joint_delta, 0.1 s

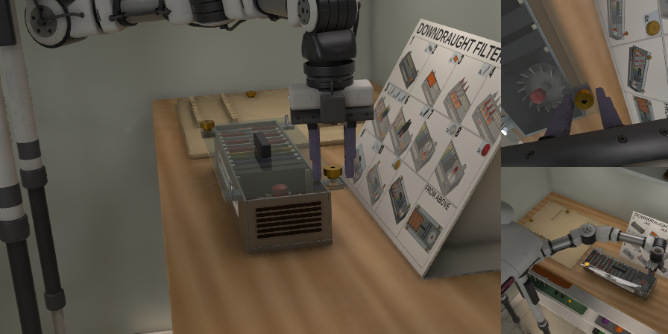R joints 31 96 96 48 82 90 -158, 640 -559 899, 1 0 -100, 98 -17 1, 34. Torso joints 602. Base. Camera 393 -1544 1232, 12 94 -30, 99 -15 -6

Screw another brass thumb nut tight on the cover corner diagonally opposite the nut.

R501501502499499500455466 B500500500
